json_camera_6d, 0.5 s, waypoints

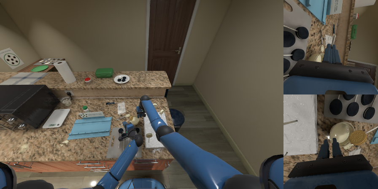R -22 207 905, -22 74 63, -92 6 -38, 15. L -147 245 801, -54 -26 80, 0 -95 -31, 3. Base. Camera 1776, 0 -72 -69
{"right": {"position": [-0.022, 0.207, 0.905], "rotation": [0.319, 0.666, -0.674, -0.923, 0.057, -0.381], "gripper": 0.015}, "left": {"position": [-0.147, 0.245, 0.801], "rotation": [-0.841, 0.164, -0.516, 0.002, -0.952, -0.306], "gripper": 0.003}, "base": [0.000, 0.000, 0.000]}

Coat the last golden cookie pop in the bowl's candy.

{"right": {"position": [-0.028, 0.230, 0.924], "rotation": [0.320, 0.666, -0.674, -0.923, 0.057, -0.381], "gripper": 0.015}, "left": {"position": [-0.147, 0.245, 0.800], "rotation": [-0.841, 0.164, -0.516, 0.002, -0.952, -0.307], "gripper": 0.006}, "base": [0.000, 0.000, 0.000]}
